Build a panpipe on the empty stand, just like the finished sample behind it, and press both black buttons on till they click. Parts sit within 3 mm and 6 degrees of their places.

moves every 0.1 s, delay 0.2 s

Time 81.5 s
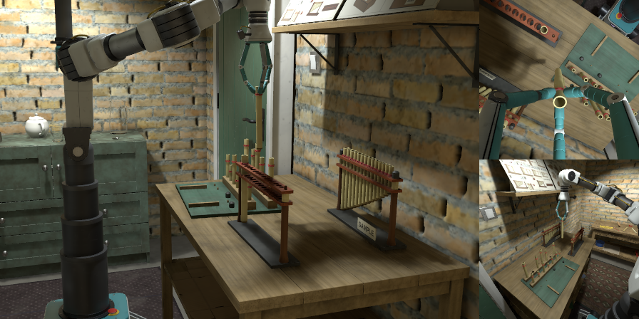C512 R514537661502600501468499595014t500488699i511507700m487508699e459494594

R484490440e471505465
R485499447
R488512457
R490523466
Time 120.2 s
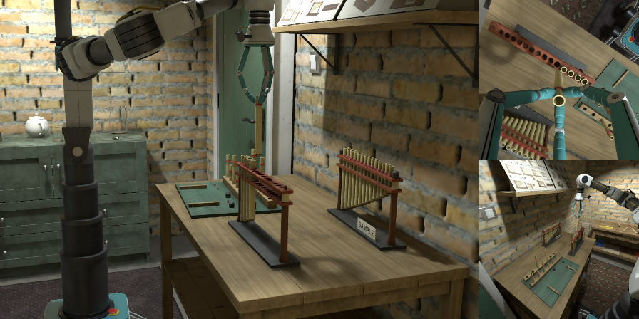C512 R513542616500600500467500594013t500487698i511506699m490506699e440500571

R497515496
R498508499
Ri485493494m515492494
hold
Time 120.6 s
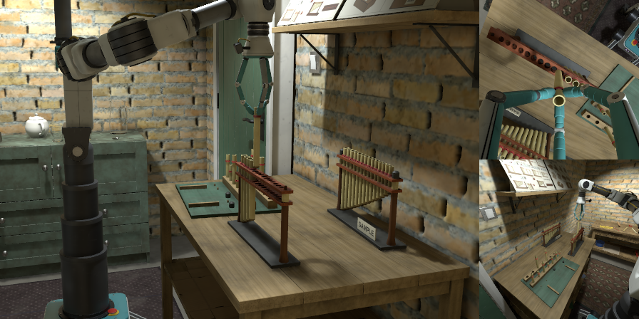C512 R512549612500600500467500594013t500487698i511506699m490506699e436504568

hold
hold
R498501502
R497502503501500500500
R497503504502500500500
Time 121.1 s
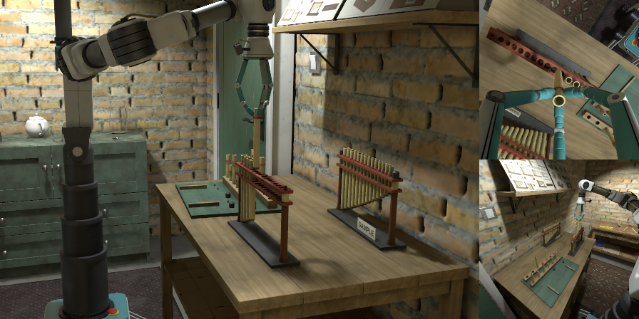C512 R512550612500600500467500594013t500487698i510507699m489506699e436505568

R497505504
R497506504
R497506503
R498506502
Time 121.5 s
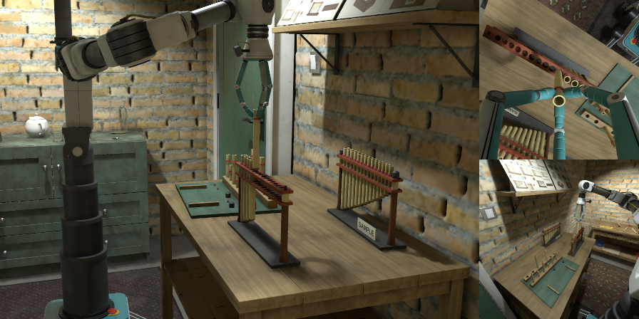C512 R512551613500600501467499594013t500487698i510507699m489506699e436505567

R498506501
R498506501
hold
hold
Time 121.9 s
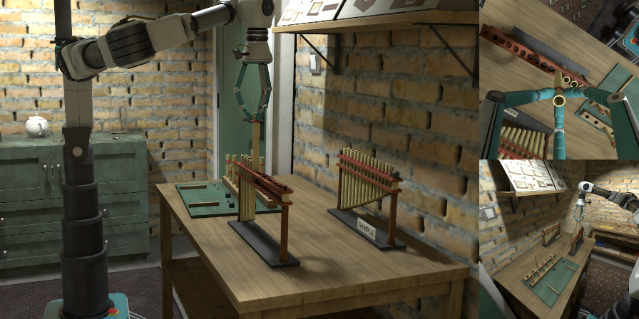C512 R512553613500600502467499594013t500487698i510507699m489506699e435506567

hold
hold
R499508501
R499516501
R498524501
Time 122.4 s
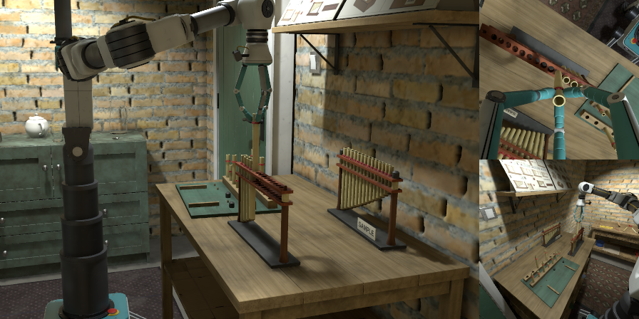C512 R512554613500600502467499594013t500487698i510507699m489506699e435506567

R498528500
R498532501
R498535501
R499542501501500499500
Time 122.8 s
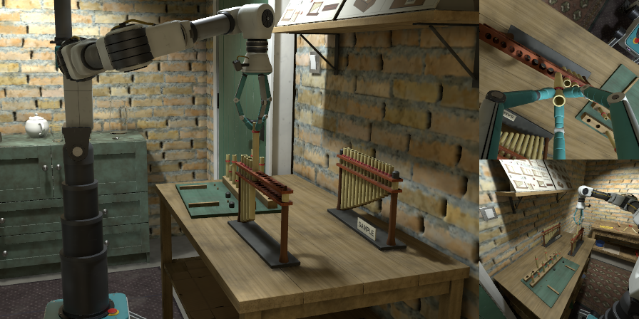C512 R511561613500600502467499594013t500487698i510507699m489506699e434508566

R498548501e494508496
R498550500
R498546501
R498536501
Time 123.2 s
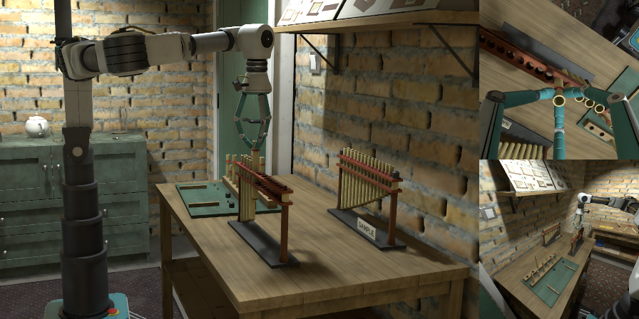C512 R512575613500600502467498594013t500487698i510507699m489506699e433511565

R498526501t500508498i489493496m512494496
R498515501t500503499i496498499m504498499
Rt500499500i501500500m499500500
Rt500499500i501501500m499501500
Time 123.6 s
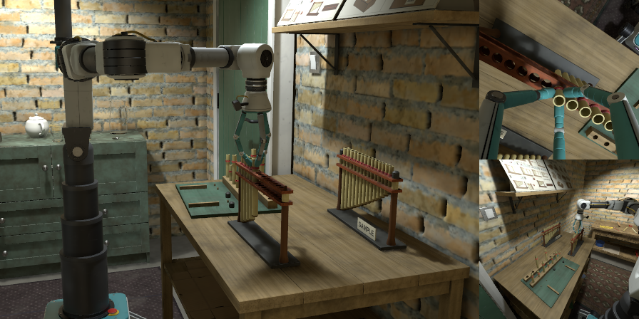C512 R511586613500600502467498594013t500487698i511507699m489506699e432513564

Rt500498500i501501500m499501500
Rt500498500i502501500m498501500
Rt500497500
Rt500498500i502501500m498501500
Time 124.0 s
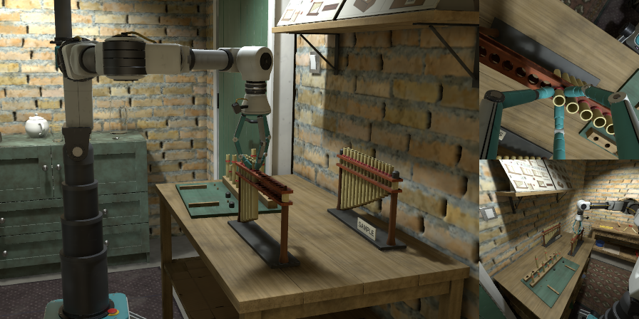C512 R511587613501600502467498594017t500485699i512508699m487507700e432514564

Ri503501500m498502500
Rt500499501m498501500
Ri502501500m498501500
Rt500499501
hold
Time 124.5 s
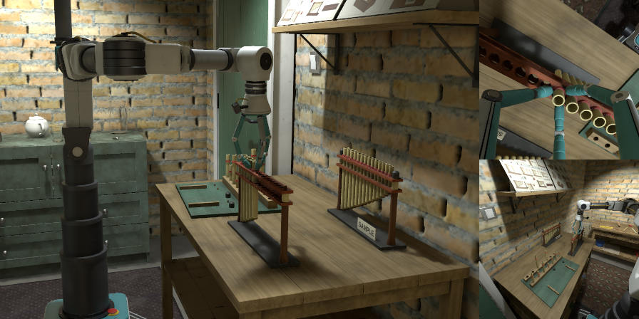C512 R511587613501600502467498594025t500482699i516509699m484509700e432514564

hold
R499490501
R499480503t500499500i501500500
R499469510
R499465520499500500500
R499471534
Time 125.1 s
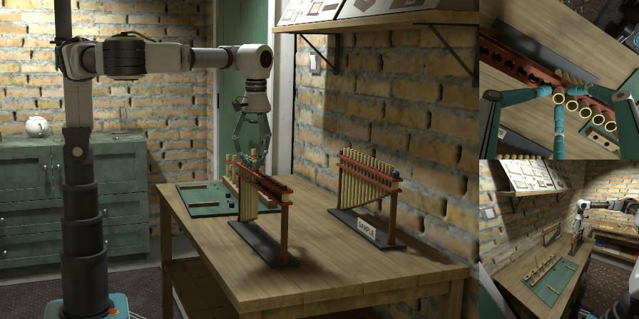C512 R511585614501600503467498594026t500481700i517510700m483510700e432513564

R499482547
R499495559e529491523
R499504568e533491528
R499510573e535492532
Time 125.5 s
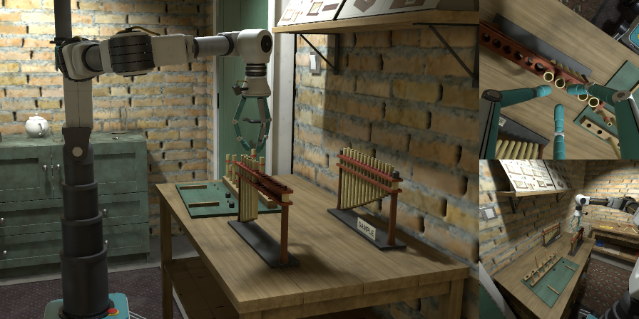C512 R512575622501600502467499594027t500480700i518510700m483510700e437511567

R499512575e536492536
R499513576
R498513576500500500500
R498513576
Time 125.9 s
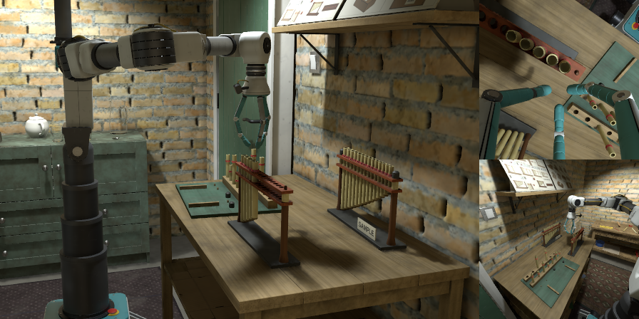C512 R512577645500600501467499594027t500480700i518510700m483510700e448508578

R499513576
R499513576e532499553
R499513575e529500554
R498513575e526500556
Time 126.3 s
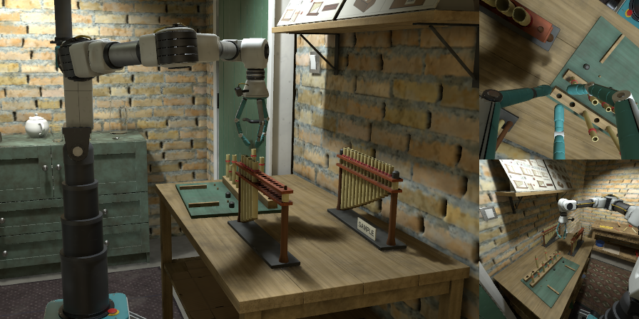C512 R513581669500600501467499594027t500480700i518510700m483510700e461508593

R498514576e524501560
R498514576
R499513576500500499500
R499513576
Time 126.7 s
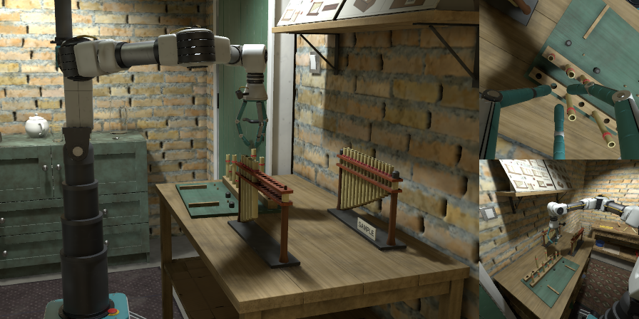C512 R513586693500600501467499595027t500480700i518510700m483510700e471508612

R499513575
R498512570
R498511563500500500500e502505560
R498508550e499502547
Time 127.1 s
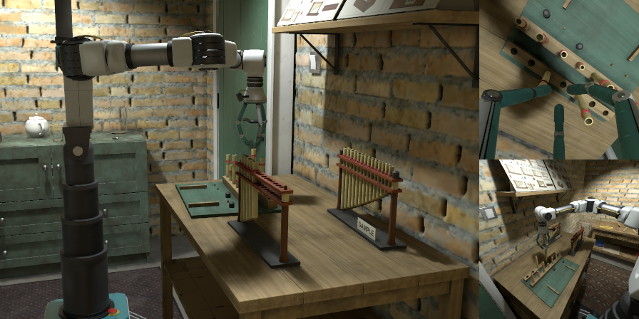C512 R514590718500600500467500595027t500480700i518510700m483510700e476510634

R498506536
R498504521
hold
hold
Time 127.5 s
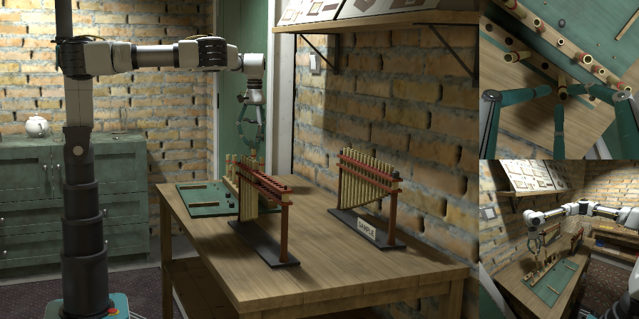C512 R514593736500600500467500595027t500480700i518510700m483510700e477512652

hold
hold
R499507500
R500513500
R500517500
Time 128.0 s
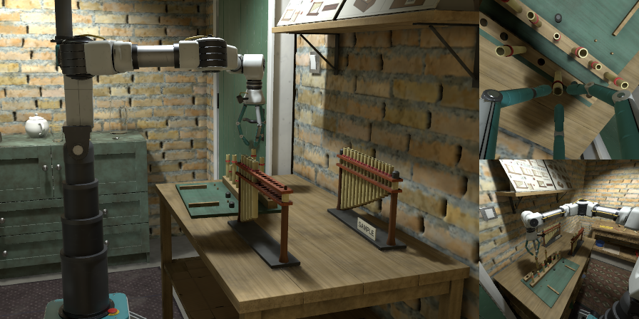C512 R513593738500600500467500595027t500480700i518510700m483510700e476512654

R500517501
R499516501
R498515500
R498510500
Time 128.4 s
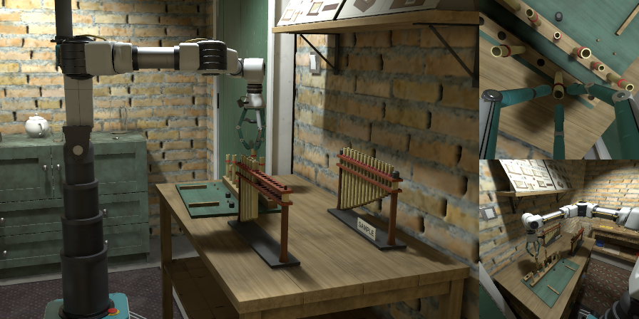C512 R514598738500600500467500595027t500480700i518510700m483510700e477515654

hold
hold
Rt500504500i497499500m503498500
Rt500506500i495498500m505497500
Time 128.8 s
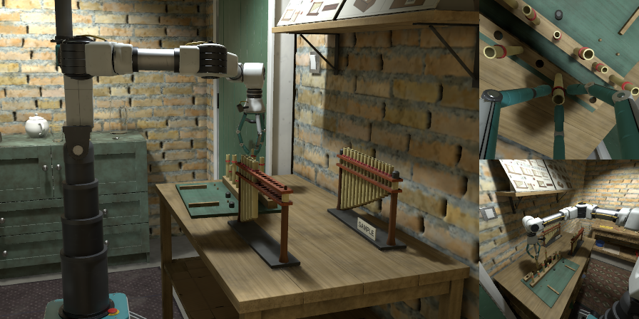C512 R514601738500600500467500595027t500480700i518510700m483510700e477517654

Rt500506500
Rt500506500i496497500m505497500
Rt500506500i496497500m505497500
Rt500502499i499499499m501499499
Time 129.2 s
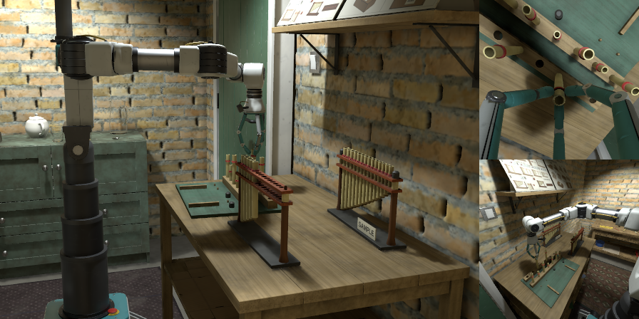C512 R514601738500600500467500595017t500486700i513508700m487507700e477517654

Rt500505498i493496497m507496497
R499501501t500510495i487492494m513493494
Rt500513495i483490493m517491493
Ri484491494
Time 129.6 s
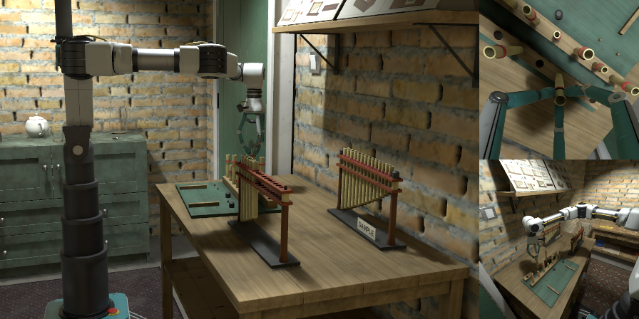C512 R514601738500600500467500595014t500488700i513507699m489507700e477517654

hold
Rm516490494
hold
hold
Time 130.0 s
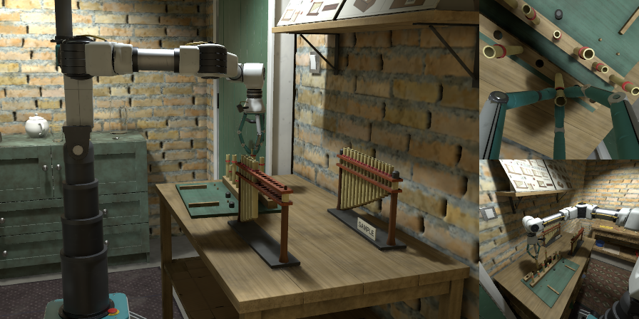C512 R514601738500600500467500595012t500489699i512507699m490507699e477517654

R499491500
R499480500
R499466498e500478496
R498456494500501499500
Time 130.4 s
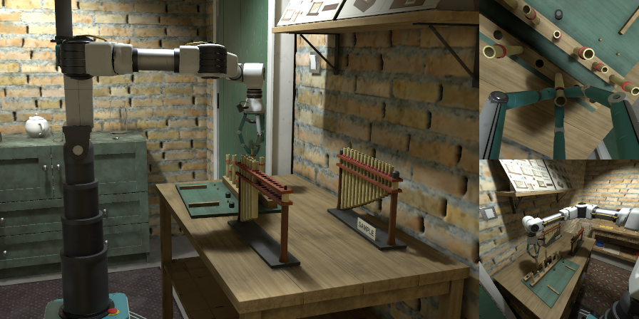C512 R514601738500600500467500595012t500489699i511507699m489506699e477517654

R494448485501501497500
R489442476501500494500
R484440468502500491500e496465453
R482441464502500490500e492464447
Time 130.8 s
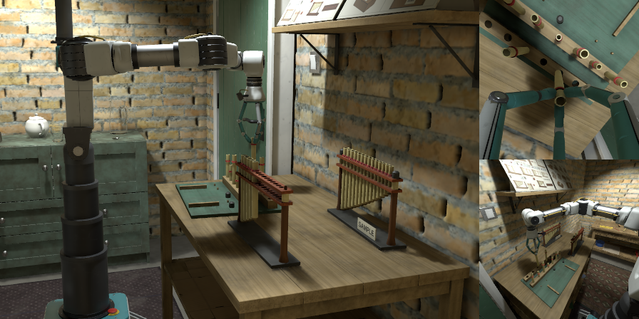C512 R514588736501600501468500595012t500489699i511508699m489506699e477510651

R487446460e490468450
R494453456e489475454
R501464448499500501500e489484455
R504474439499500503500e487490450
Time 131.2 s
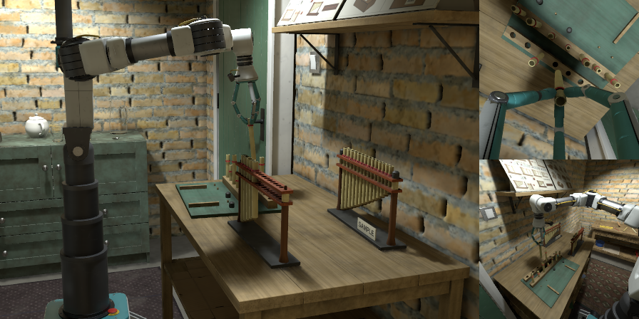C512 R510571727511599503468501595012t500489699i511508699m489506699e475499635

R505481432498500505500e485495448
R506483429498500505500e483497448
R506485429498500505500t500510497m517491493e481498450
R506485429498500505500
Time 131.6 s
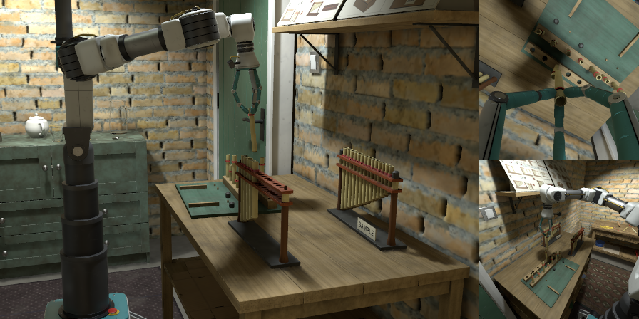C512 R511559706510599503468501595012t500489699i511508699m489506700e470495619

R506485429498500505500
R506485428498500505500
R505486428
R503486428499500503500e474502459
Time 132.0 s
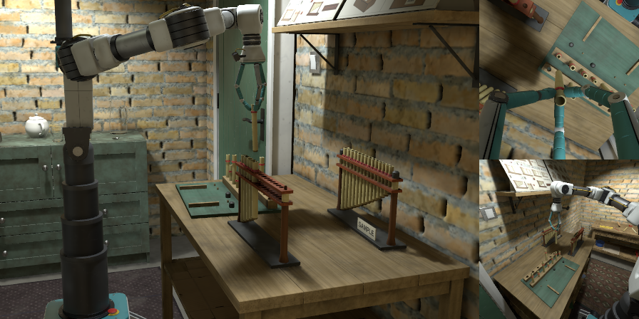C512 R513553683504600501468500595012t500489699i511507699m490506699e464495603

R501485428
R500485428
R499486427
R499486427
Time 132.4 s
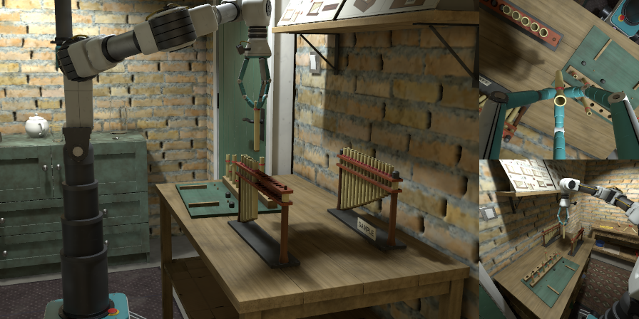C512 R514549659501600501468499595012t500489699i511507699m490506699e456496589

R499487427e471505469
R499489428
R499493432
R499499438
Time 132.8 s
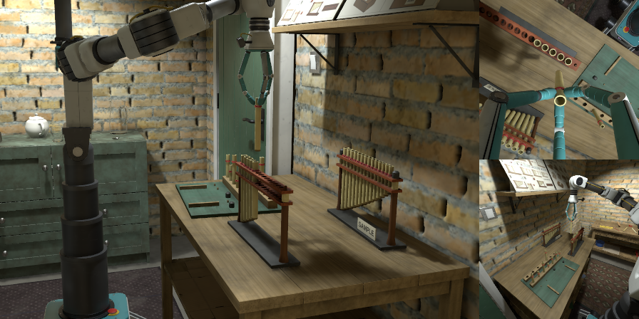C512 R514544635500600501468499595012t500489699i511507699m490506699e446499577

R499512448
R498523459
R498528474
R498525486
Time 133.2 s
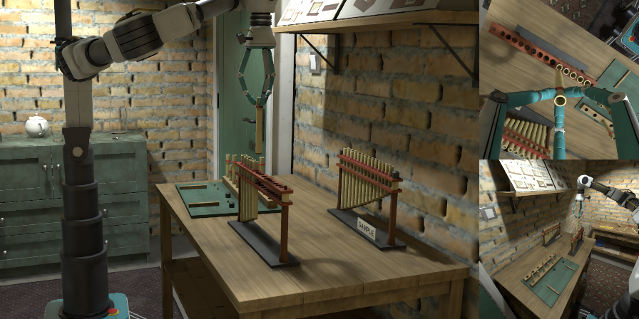C512 R514543614500600501468499595012t500489699i511507699m490506699e438502570

R499517495
hold
hold
R498501501
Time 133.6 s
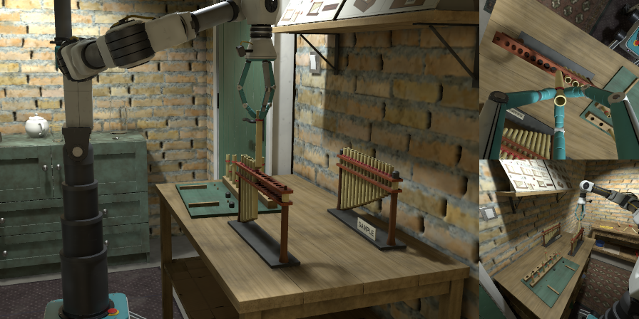C512 R514551607500600501468499595012t500489699i511507699m490506699e435506567

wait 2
R498501501
R498502502501500500500
R498503503502500500500
R497505503
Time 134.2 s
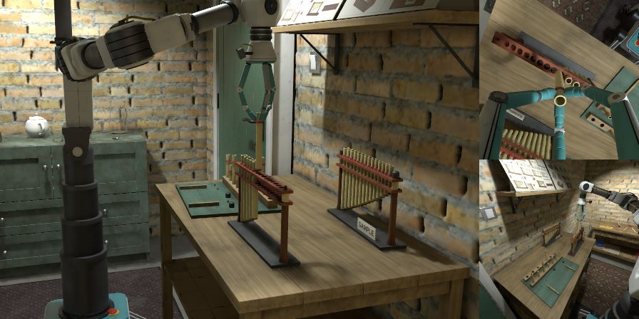C512 R514552606500600500468500595012t500489699i511507699m490506699e435506566

R497506503502500499500
R498507503
R498507502
R499507501
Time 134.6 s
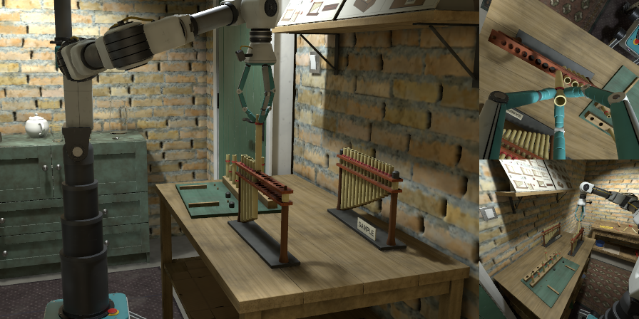C512 R514554607500600502468498595012t500489699i511507699m490506699e434507566

R499505501
hold
R498501501
hold
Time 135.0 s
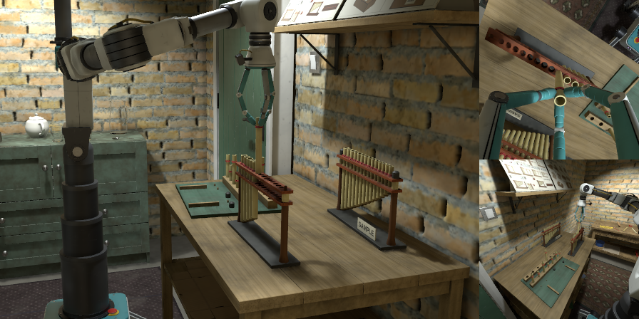C512 R514556607501600503468497595012t500489699i511507699m490506699e433507565

hold
R498509501
R499519501
R499528501
R499534500i485490494m518491492
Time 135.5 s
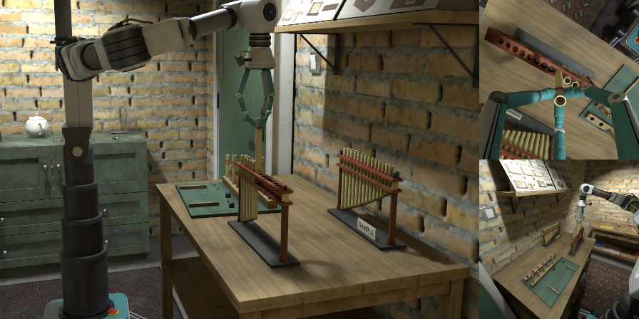C512 R514557608501600503468497595012t500489699i511507699m490506699e433508565

R498540501e496506497
R498546501
R498550501
R498552501
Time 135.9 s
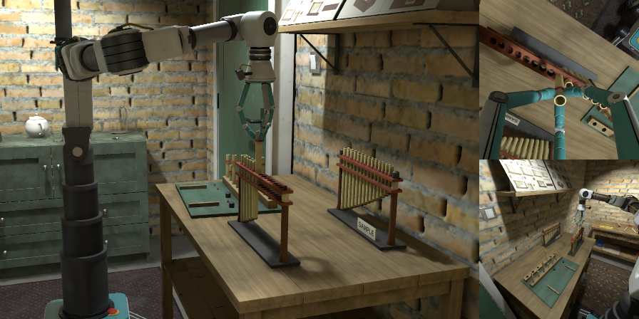C512 R514565607501600503468497595012t500489699i512507699m490506699e432510564

R498544501
R498533500t500508498i488494496m512493495
R498519501t500503499i496498498m504498498
Rt500499500i501500500m499500500
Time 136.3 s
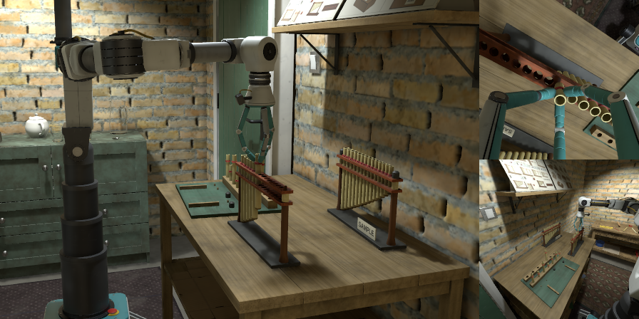C512 R514583608501600503468497595012t500489699i512506699m490506699e431513564

R499503501500500500500t500499500i501500500m499501500
Rt500498500i501501500m499501500
Rt500498500i502501500m499501500
Rt500495500i504502500m496502500
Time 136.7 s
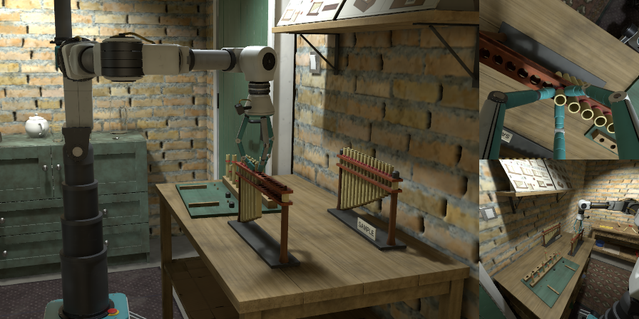C512 R514587608501600503468497595016t500487700i514507699m488507699e431514563

Ri503502500
Rt500497500i501501500
hold
Rm499500500
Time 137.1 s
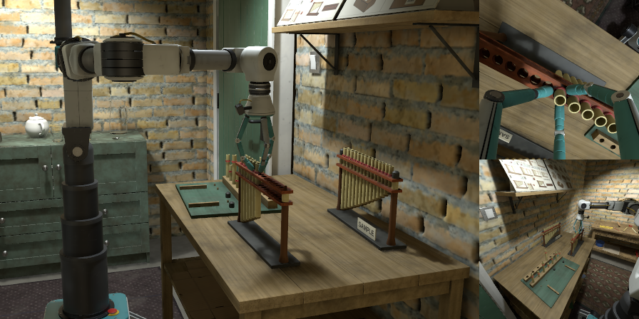C512 R514587608501600503468497595024t500482700i517509699m485509699e431514563

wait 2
R498491501
R498482502t500499500
R499471509
R499466517
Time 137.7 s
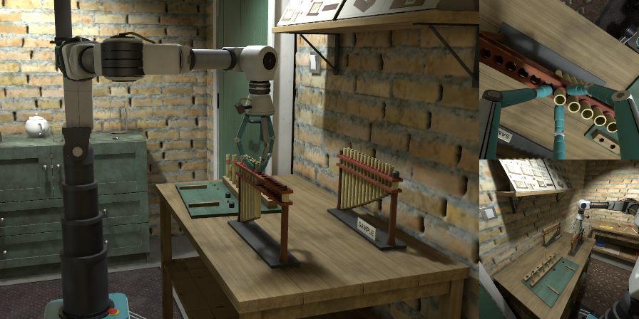C512 R514586608500600503468497595026t500481700i517509699m484509699e431514563

R501470530
R501479541e520487515
R502493553499500500500
R502504561
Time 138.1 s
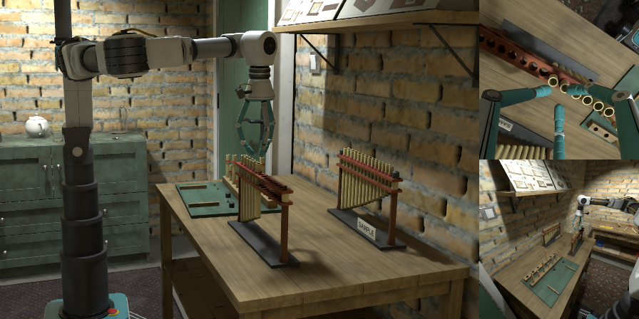C512 R514576614501600503468497595026t500480700i517509699m484509699e433512565

R502512567
R502516569
R502517570500500500500
R502517571e535498537
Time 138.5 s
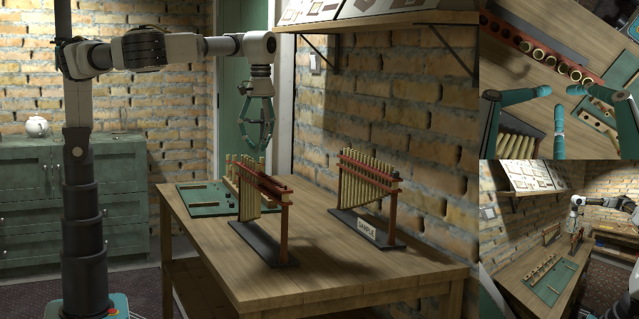C512 R515577633501600502468498595026t500480700i517509699m484509699e442509572

R502517571500500500500e535497541
R502517571e534497544
R502517571
R502516571500500499500
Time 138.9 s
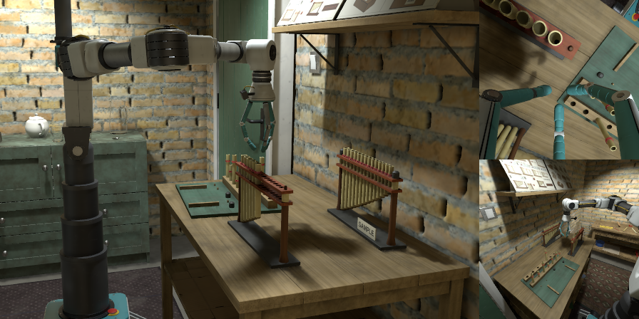C512 R517583655500600501468499595026t500480700i517509699m484509699e454509584

R502517571
R501517571
R502517571500500500500e525504556
R502517570e522504559
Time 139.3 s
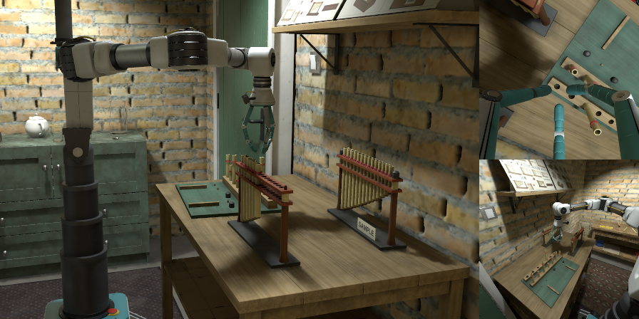C512 R518587675500600501468499595026t500480700i517509699m484509699e465509600

R502516565
R501514558499500499500
R500511545
R500508533
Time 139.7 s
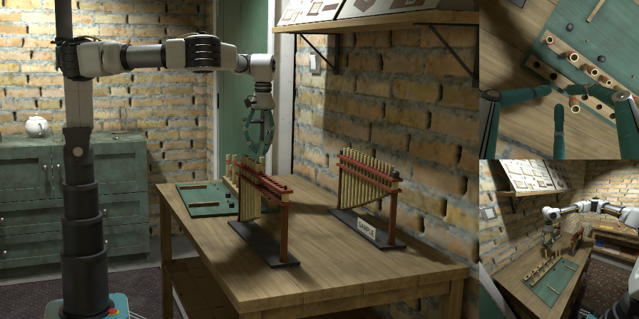C512 R520593700500600500468500595026t500480700i517509699m484509699e473511619

R500505519
hold
hold
hold
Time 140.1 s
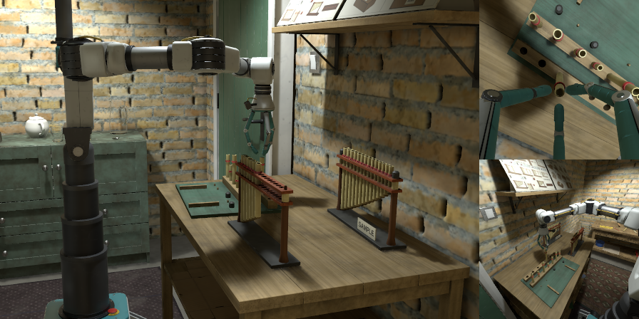C512 R520596710500600499468501595026t500480700i517509699m484509699e476513630

R498500501
hold
R498503501
R498509501
R498515500
R499517500
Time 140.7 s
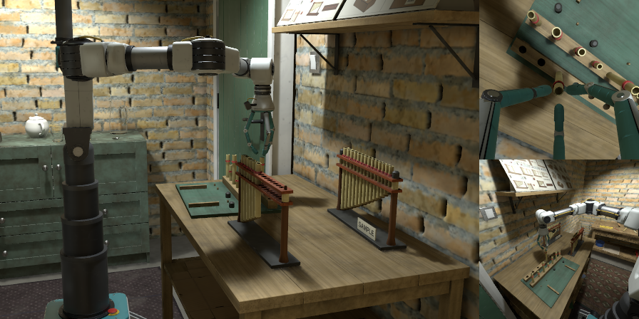C512 R520596711501600500468500595026t500480700i517509699m484509699e476514631

R499517500
R499515501501500500500
R499512501e500502500
hold
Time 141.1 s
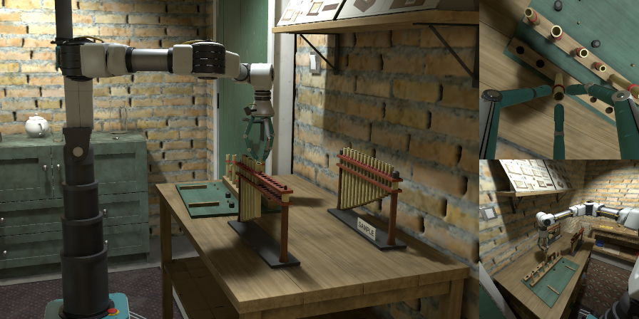C512 R520601711500600500468500595026t500480700i517509699m484509699e476516631

R499503500500500500500
R498501501
Rt500505500i496498500m504498500
hold
Rt500505500i496498500m504498500
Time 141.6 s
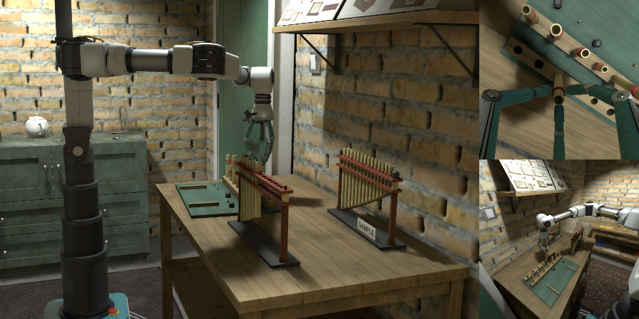C512 R520604711500600500468500595026t500480700i517509699m484509699e476517631

Rt500505500i496498500m504498500
Rt500505500i496498500m504498500
Rt500501500i499500500m500499500
Rt500504498i494496497m506496497
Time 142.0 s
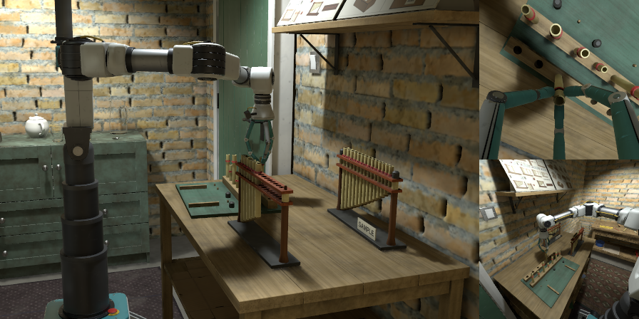C512 R520604711500600500468500595016t500486700i512507700m488507700e476517631

Rt500509496i488493495m512493495
Rt500513495i485490493m516491493
hold
Rt500511496
